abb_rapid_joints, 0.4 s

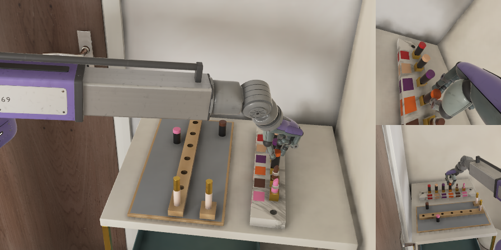R joints -28 84 238 23 -53 -40, 728 435 911, 0 0 -100, 51 86 0, 13, tips 14 33 122, 23 61 122, 7 61 122, -8 28 64, -17 31 56. Torso joints 690. Base. Camera 874 -530 1619, -31 77 -55, 93 37 0
MoveAbsJ [-27.6,83.8,237.7,23.1,-53.4,-40.5], vmax, fine, tool0;
g_MoveTo 12.9;
Set_thumb [13.8,32.9,121.6];
Set_index [23.2,61.0,122.5];
Set_middle [7.4,60.6,122.3];
Set_ring [-8.2,28.3,64.0];
Set_little [-17.4,30.8,56.2];
Set_torso [690.1];
Set_base [0.0,0.0,0.0];

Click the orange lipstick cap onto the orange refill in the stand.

MoveAbsJ [-27.7,82.9,239.4,23.3,-52.6,-40.8], vmax, fine, tool0;
g_MoveTo 0.0;
Set_thumb [18.1,60.6,108.9];
Set_index [20.7,45.8,117.6];
Set_middle [5.7,45.6,115.2];
Set_ring [-8.2,28.7,63.4];
Set_little [-16.6,31.0,57.1];
Set_base [-0.1,0.0,0.0];
